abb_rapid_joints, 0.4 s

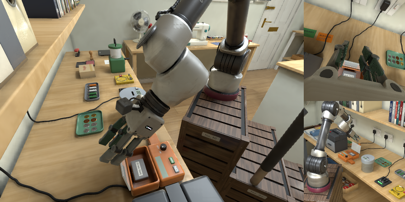R joints -75 31 96 124 -24 77, 477 574 171, 48 48 -74, 71 -71 -1, 40. Camera 293 750 480, 35 -75 -56, -89 -45 4
MoveAbsJ [-75.4,31.0,96.1,124.4,-24.3,76.7], vmax, fine, tool0;
g_MoveTo 40.5;

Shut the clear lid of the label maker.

MoveAbsJ [-74.6,34.2,94.9,124.9,-22.8,76.6], vmax, fine, tool0;
